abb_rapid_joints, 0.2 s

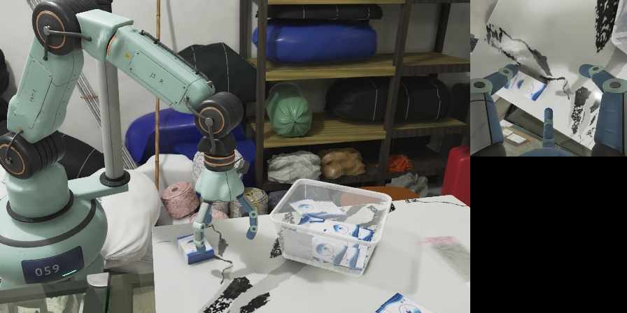R joints -38 21 92 -7 59 43, 391 309 955, -1 -1 -100, 100 -2 -1, 108, tips 0 -62 146, 53 31 146, -54 31 146. Torso joints 205. Camera 1061 -17 1428, -81 44 -38, 47 88 0
MoveAbsJ [-38.2,21.2,92.4,-7.5,58.9,43.0], vmax, fine, tool0;
g_MoveTo 107.8;
Set_thumb [0.0,-62.0,146.4];
Set_index [53.5,31.0,146.3];
Set_middle [-53.5,30.9,146.3];
Set_torso [205.1];

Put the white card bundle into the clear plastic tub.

MoveAbsJ [-38.1,20.0,94.3,-7.5,58.2,43.5], vmax, fine, tool0;
g_MoveTo 108.3;
Set_thumb [0.0,-61.6,146.0];
Set_index [53.8,31.2,146.3];
Set_middle [-53.8,31.2,146.3];
